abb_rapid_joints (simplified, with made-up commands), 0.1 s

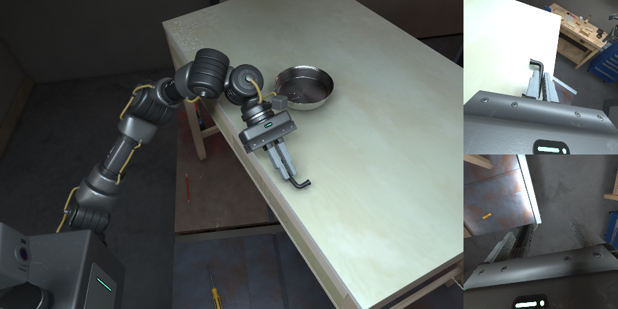R joints -13 147 30 105 -76 54 135, 418 -386 1469, 0 0 -100, 0 -100 0, 110. L joints 135 33 -96 64 -63 48 -92, 615 180 1646, 35 -75 -57, -90 -43 0, 9. Torso joints 936. Camera 515 -239 2244, -2 63 -78, 99 -8 -9
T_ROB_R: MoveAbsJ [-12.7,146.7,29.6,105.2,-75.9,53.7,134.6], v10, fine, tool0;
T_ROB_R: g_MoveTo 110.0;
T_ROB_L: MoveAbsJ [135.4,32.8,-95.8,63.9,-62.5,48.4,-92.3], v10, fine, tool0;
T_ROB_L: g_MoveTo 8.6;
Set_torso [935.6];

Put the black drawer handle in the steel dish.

T_ROB_R: MoveAbsJ [-12.5,146.6,29.5,105.3,-76.0,53.7,134.6], v10, fine, tool0;
T_ROB_L: MoveAbsJ [140.3,29.2,-102.6,54.7,-64.8,55.5,-96.0], v400, fine, tool0;
T_ROB_L: g_MoveTo 0.0;
